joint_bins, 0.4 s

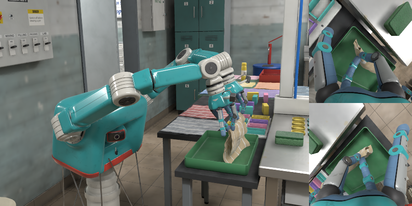R joints 133 31 -103 45 -61 80 32, 663 -84 148, 34 5 -94, -93 -11 -35, 0, tips 0 -8 126, 89 0 115, 0 4 127, -83 0 118. L joints 139 40 -110 64 -63 76 52, 639 127 147, 39 5 -92, 92 10 39, 0, tips 0 5 122, 75 0 122, 0 -8 122, -75 0 122. Torso joints 189. Base. Camera 1005 -1148 509, -50 83 -24, 86 51 -3

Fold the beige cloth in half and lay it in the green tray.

130 121 130 108 126 130 119 0 128 128 128 128 128 128 128 128 128 128 128 128 128 121 131 103 130 138 114 0 128 128 128 128 128 128 128 128 128 128 128 128 128 128 128 128
